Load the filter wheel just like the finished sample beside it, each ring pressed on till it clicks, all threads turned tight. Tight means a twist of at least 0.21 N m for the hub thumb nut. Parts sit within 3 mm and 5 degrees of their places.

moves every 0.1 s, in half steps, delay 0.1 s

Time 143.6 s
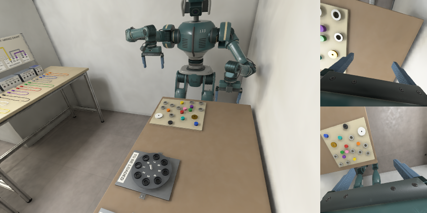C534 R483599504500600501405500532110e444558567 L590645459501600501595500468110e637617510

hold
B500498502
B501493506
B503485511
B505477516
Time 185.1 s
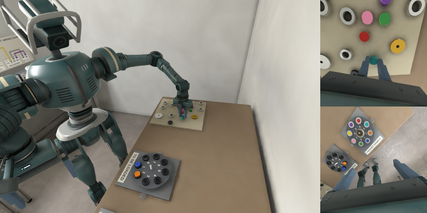C534 R421599307500600501422500438110e348560309 L523664456500600501582501443024e485587517

L475442448e513496485
L464452424
L457466410
L453482402
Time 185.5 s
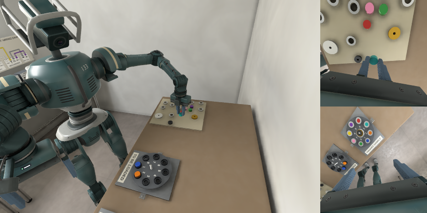C534 R421599308500600500422500438110e348560309 L518652446500600500582500443024e488587514

L452492401
L452498401
L452500401
L453500399
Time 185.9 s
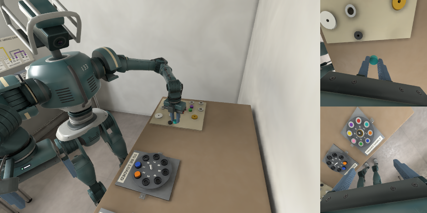C534 R421599307500600500422500438110e348560309 L508650426499600501582501443024e493595499

L452500398
L452500401
L452500401
L453498399e497510399
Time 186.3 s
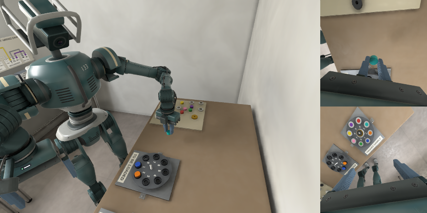C534 R421599307500600500422500438110e348560309 L498650405499600501582501443024e496602479

L453500399
L453500399
L450500400
L450500400
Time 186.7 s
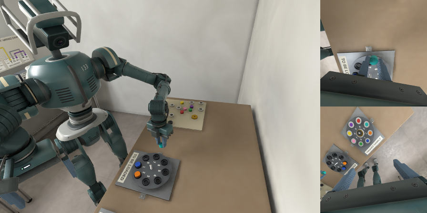C534 R421599307500600500422500438110e348560309 L488650383499600501582501443024e494604457

L452502398
L453506402
L457512408
L464520421
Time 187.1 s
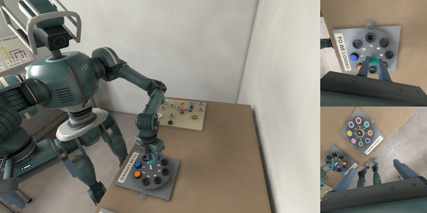C534 R421599307500600500422500438110e348560309 L477651360499600501582501443024e484603432

L471526437
L480526458
L489524478
L496518492
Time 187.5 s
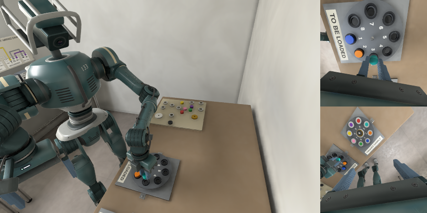C534 R421599307500600500422500438110e348560309 L472655349500600501582501443024e478603424

L501510498
hold
hold
hold
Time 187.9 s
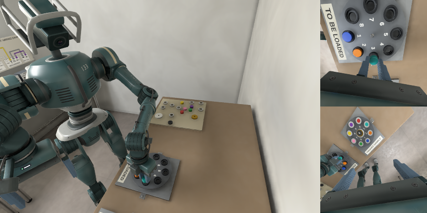C534 R421599307500600501422500438110e348560309 L471658348500600500582500443024e476604423

hold
L500506500
L500510500
L500512500
L500510500
L500512500
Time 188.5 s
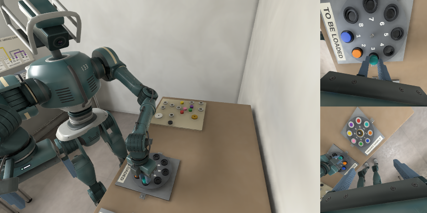C534 R421599307500600501422500438110e348560309 L471660348500600500582501443024e476605423

L500512500
L500510500
L500508500
hold
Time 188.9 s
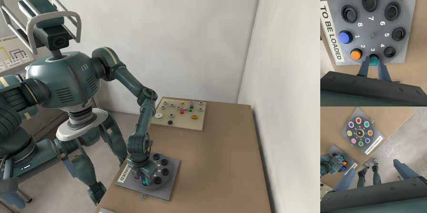C534 R421599307500600501422500438110e348560309 L471662348500600500582501443024e476606423

hold
L500504500500500500510
L500504500500500500508
hold
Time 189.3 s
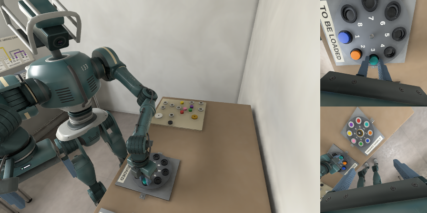C534 R421599307500600501422500438110e348560309 L471662348500600500582501443032e475606423

hold
L500492500
L500480500
L504468508500500500505
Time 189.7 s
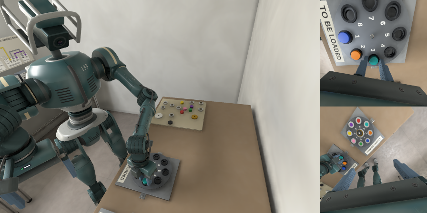C534 R421599307500600501422500438110e348560309 L471661348500600500582500443032e476605423

L510462526
L522464552e543492548
L532472575
L539482591
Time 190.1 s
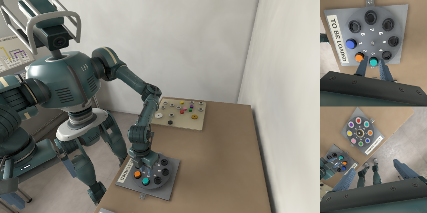C534 R421599307500600501422500438110e348560309 L474654355500600500582500443036e481604428

L541490601
L543496602
L543500605
L545502606
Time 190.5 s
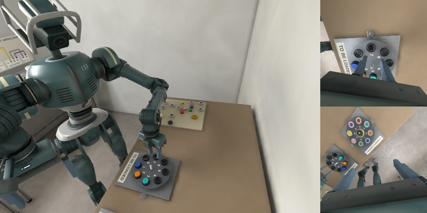C534 R421599307500600501422500438110e348560309 L483652376500600500582500443037e491605447

L543500605
L543500602
L543502602
L544502604
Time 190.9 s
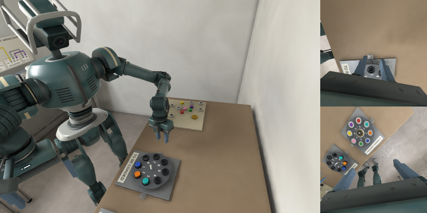C534 R421599307500600501422500438110e348560309 L493652400500600500582500443037e495604475

L544500604e499468605
L543500602
L543500602
L543500602
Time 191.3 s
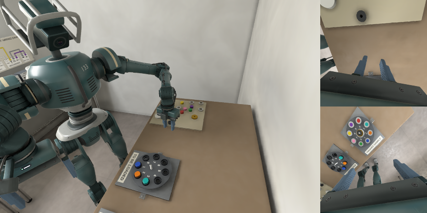C534 R421599307500600501422500438110e348560309 L501652419500600500582500443037e495599491

L543500602
L544500604
L544500604
L543504602
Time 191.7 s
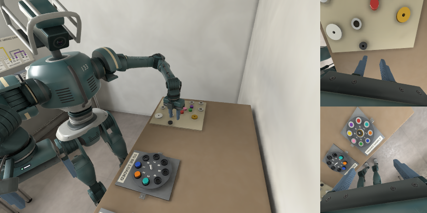C534 R421599307500600501422500438110e348560309 L510652441499600500582501443037e489590510

L543508602
L541514598
L540522593
L533530576
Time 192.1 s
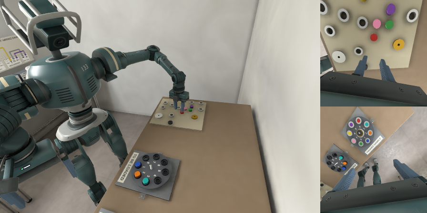C534 R421599307500600501422500438110e348560309 L520655464499600500582501443037e481578524

L523538557
L513540534
L507532516
L503522505
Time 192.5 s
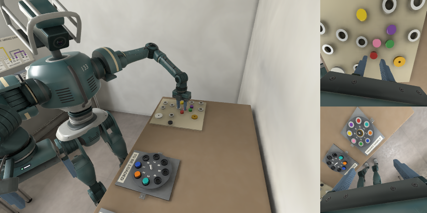C534 R421599307500600501422500438110e348560309 L523661473499600500582501443037e479577526

hold
hold
hold
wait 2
L500506500
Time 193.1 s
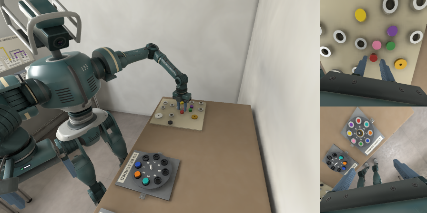C534 R421599307500600501422500438110e348560309 L523663473499600501582501443037e480577525

L499514502
L499518502
L502518501
L500512500
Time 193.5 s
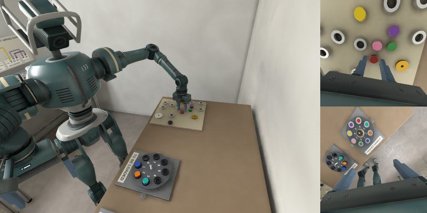C534 R421599307500600501422500438110e348560309 L523666473499600501582501443037e480579525

L500508500
hold
hold
hold
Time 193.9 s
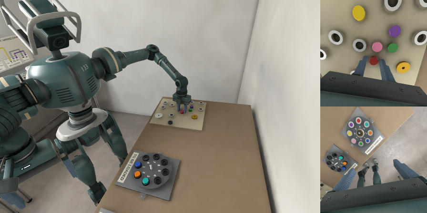C534 R421599307500600501422500438110e348560309 L523668473499600501582501443037e480579525

hold
hold
L500500500500500500483
hold
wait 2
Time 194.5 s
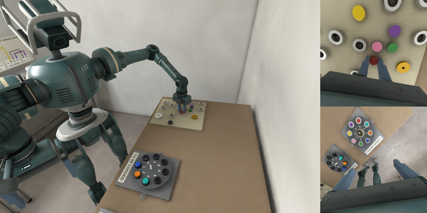C534 R421599307500600501422500438110e348560309 L523668473499600501582501443024e480579525

L500500500500500500493
hold
L500492500
L500482500
L500466497
L496450492
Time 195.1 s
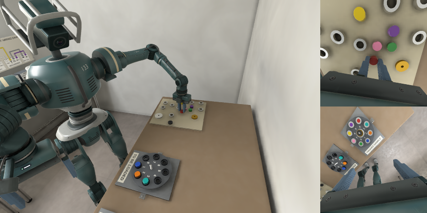C534 R421599307500600501422500438110e348560309 L523665473500600500582501443024e480578525

L492442472
L483442445
L474454422
L468468407
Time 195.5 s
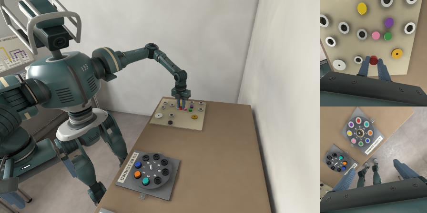C534 R421599308500600500422500438110e348560309 L521653465500600500582501443024e480577525

L467482398e536544450
L468490394
L468496394
L465500394
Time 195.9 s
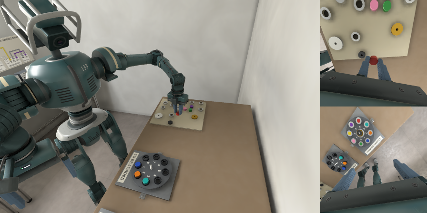C534 R421599307500600500422500438110e348560309 L513650441499600501582501443024e489588512

L467500395
L467500395
L467500395
L466500397
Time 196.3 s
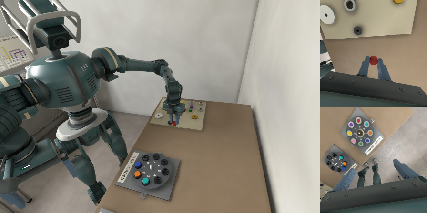C534 R421599307500600500422500438110e348560309 L507650422499600501582501443024e494596498

L467500395
L465500394e508516398
L465500394
L467498395
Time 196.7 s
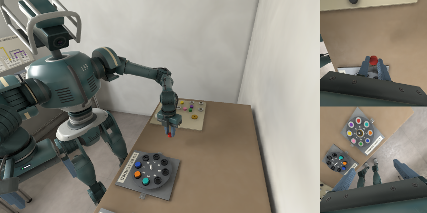C534 R421599307500600500422500438110e348560309 L499650397499600501582501443024e496602471

L467500395
L467500395
L467500395
L465502394
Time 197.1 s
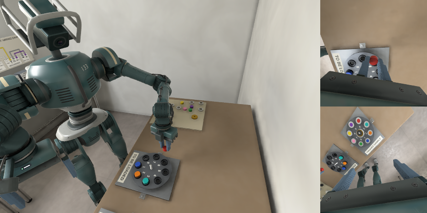C534 R421599307500600500422500438110e348560309 L493650378499600501582501443024e494603455

L467508398
L469514405
L475518417
L481524435
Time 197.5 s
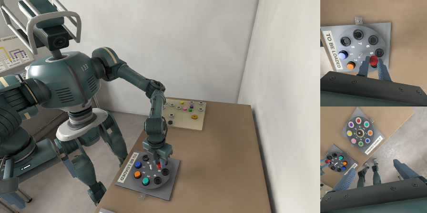C534 R421599307500600500422500438110e348560309 L486652357499600501582501443024e486602434

L487528456
L495528478
L499520492
hold
